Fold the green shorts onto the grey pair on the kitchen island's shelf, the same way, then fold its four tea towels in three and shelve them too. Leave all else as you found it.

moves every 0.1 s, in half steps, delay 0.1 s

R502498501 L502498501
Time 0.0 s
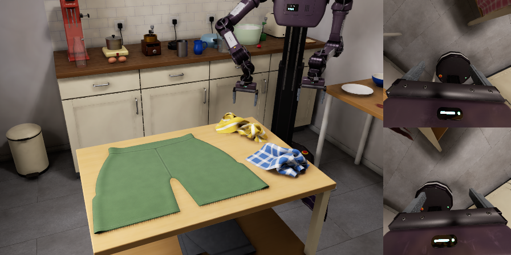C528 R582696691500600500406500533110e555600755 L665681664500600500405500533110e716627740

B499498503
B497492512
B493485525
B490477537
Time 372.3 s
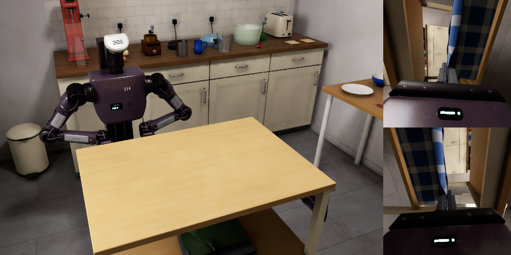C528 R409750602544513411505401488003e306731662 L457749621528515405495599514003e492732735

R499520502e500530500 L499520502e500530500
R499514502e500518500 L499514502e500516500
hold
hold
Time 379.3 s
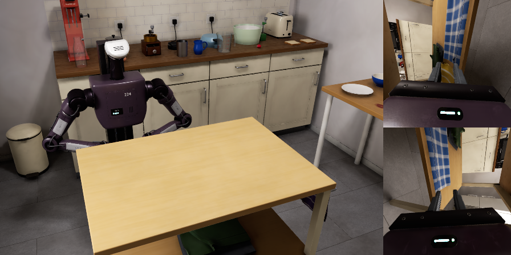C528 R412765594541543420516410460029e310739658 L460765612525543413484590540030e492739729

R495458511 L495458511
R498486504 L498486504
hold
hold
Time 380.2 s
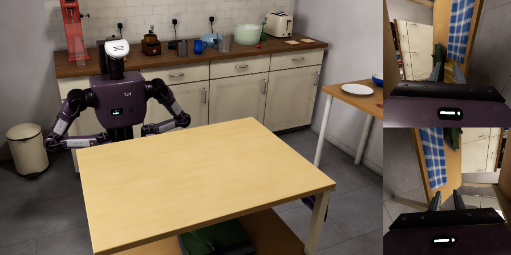C528 R412759596541542419516409460029e309738659 L459759615525542413485591540030e491739731

R498508510472496488500 L494508508472504490500
R499510513471496487500 L493510510470504489500
R498512514470494489500 L493512512470506489500
R498510514470494489500 L493512512470506489500
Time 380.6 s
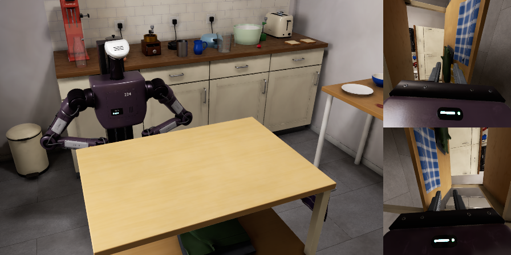C528 R411761598547520414508402482029e306736660 L458761617524520405494598519030e494736733

R498510514469496486500 L493510512470504489500
R498510514471496487500 L493510512470504489500
R498510514470496489500 L494510513468504488500
R496510514470496489500 L494510513468504488500
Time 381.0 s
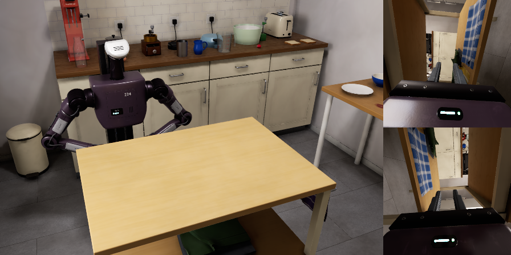C528 R411764602551492414498400508029e308737662 L456764620521492403504600492030e491738733

R497510516471494487500 L492510514471504487500
R497510516469494486500 L492510514471504487500
R497510516470496489500 L492508514472504490500
R497506512475498491500 L495508511477504492500e469516497
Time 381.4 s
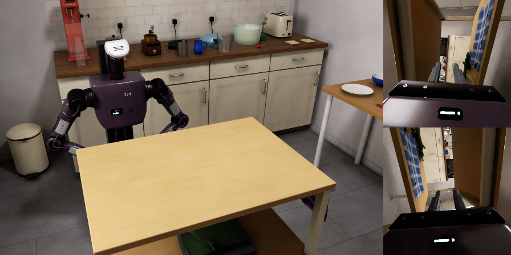C528 R410766605553471420489404527029e314741664 L455766622517471406511596473030e485742731

R498504510483498493500 L496506509483504493500e471510501
R499502506493498497500 L497502507491502496500e482506501
hold
hold
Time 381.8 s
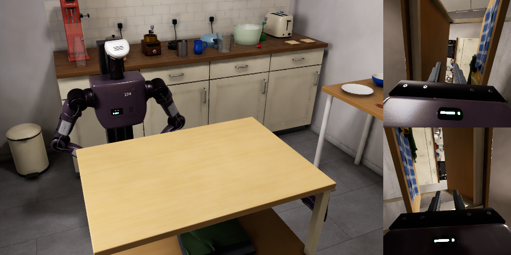C528 R410767606553464423486407534029e317743665 L454767623514463408514593465030e481743731

hold
B500502500
B500506500
L500500500 B500513500
B500521500
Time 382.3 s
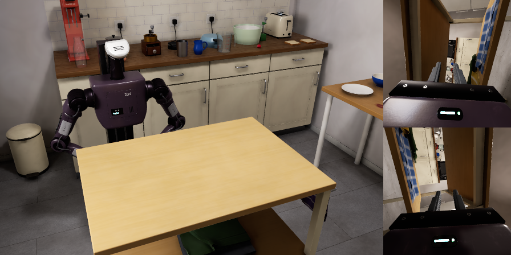C528 R412767607553464423486407534029e319743666 L457767624514464408514593466030e484743732

B500528500
B500535500
B500541500
B500546500
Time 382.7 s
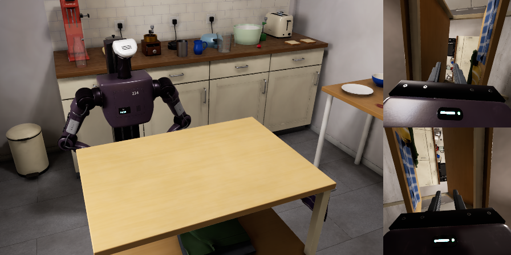C528 R427767612553464423486407534029e333743672 L471767630514464408514593466030e498743738

B500551500
B500555499
B500560499
B500563500
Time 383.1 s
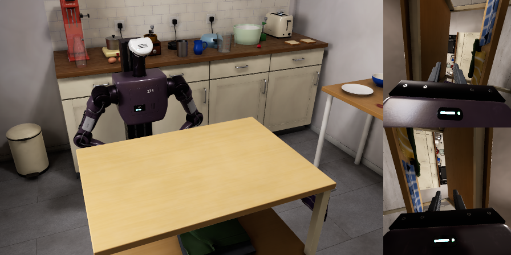C528 R446767620553464423486407534029e356743681 L490767637514464408514593466030e521743747

B500566500
B500569500
B500570500
B500571500
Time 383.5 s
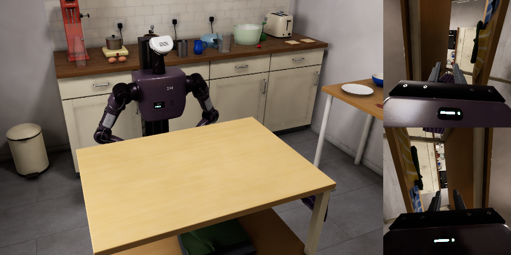C528 R477767632553464423486407534029e384743692 L522767649514464408514593466030e549743757

B500571500
B500570500
B500568500
B500566499
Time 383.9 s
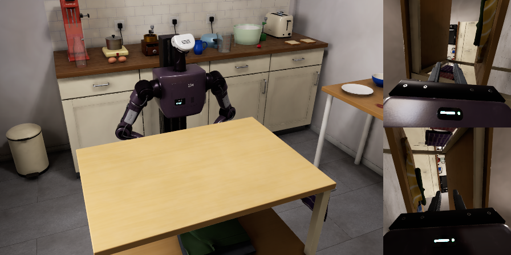C528 R507767644553464423486407534029e413743703 L551767661514464408514593465030e578743769

B500563499
B500560500
B500556500
B500552500
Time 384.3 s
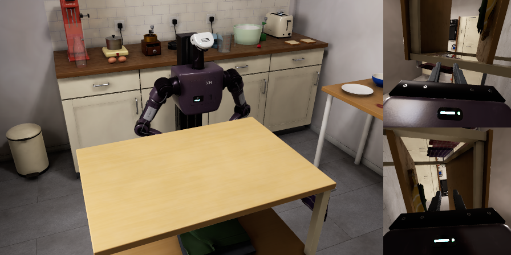C528 R529767652553464423486407534029e438743713 L573767669514464408513593465030e603743778

B500546500
B500540500
B500534500
B500528500
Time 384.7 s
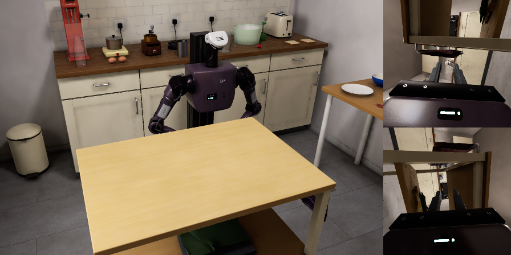C528 R547767659553464423486407534029e455743720 L591767677514464408513593465030e620743785

B500521500
R497500501 B500514500
B500507500
B500503498
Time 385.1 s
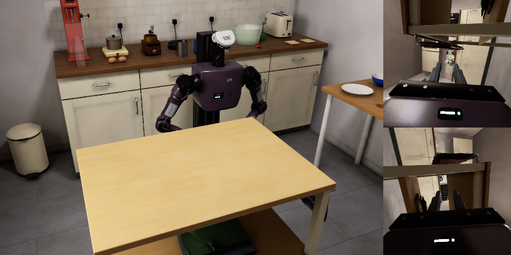C528 R555767663553464423487407534029e461743722 L599767680514464408513593465030e626743788

B500505493
B500511486
B501517480
B501523473
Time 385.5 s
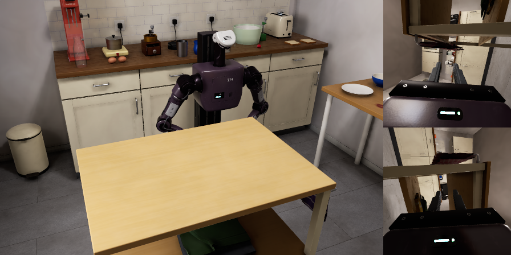C528 R555767663550464421487407535029e464743727 L599767679511464407513593465030e632743786

B501528467
B501532461
B501537455
B502542449
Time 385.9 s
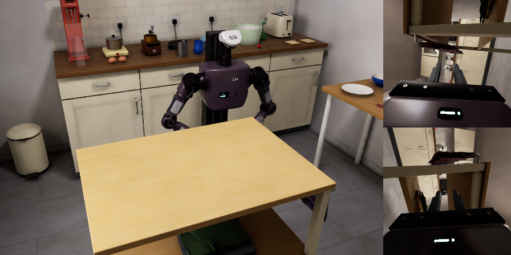C528 R557767667540464416492407536029e475743741 L604767677499464407508593464030e648743779

B502546444
B503550440
B503553435
B504557430
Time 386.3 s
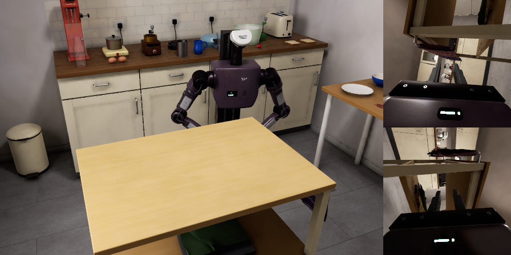C528 R561767672526464410498407537029e494743760 L608767674484464408502593463030e671743766

B504559427
B504562425
B505564423
B505566420
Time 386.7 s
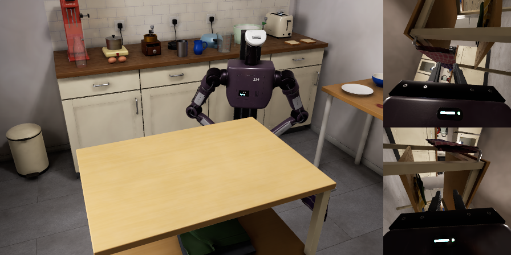C528 R567767677505464407506407536029e522743778 L614767668464464414494593463030e696743743

B505567418
B505567417
B505568417
B505568418
